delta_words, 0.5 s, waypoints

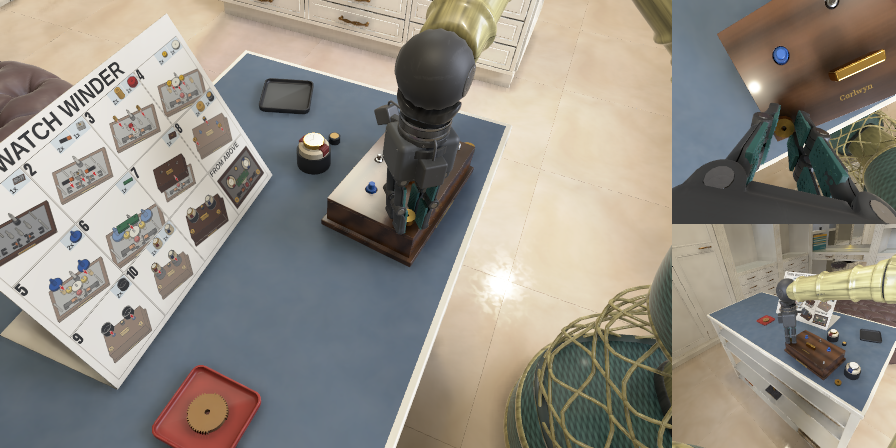R 117 566 513, 0 100 -1, 96 1 28, 22. Base. Camera 653, 2 76 65, 100 -3 0

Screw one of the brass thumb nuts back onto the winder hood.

R away 1 cw 33 close 13 B499500500
